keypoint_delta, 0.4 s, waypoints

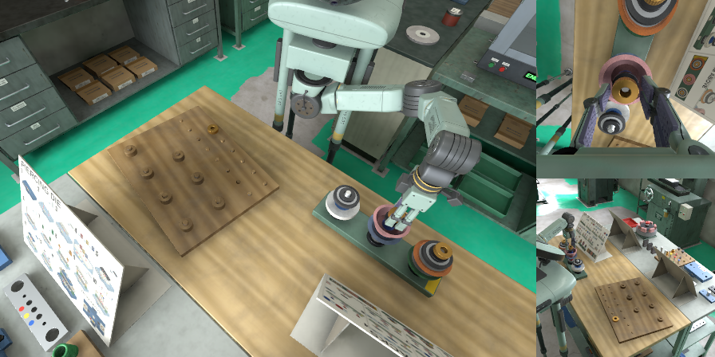R 365 648 347, 0 100 0, -41 0 -91, 49. Base. Camera 835, 4 82 57, 100 -5 0

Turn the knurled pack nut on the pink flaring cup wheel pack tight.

R501500499443499502555500503 B500500500
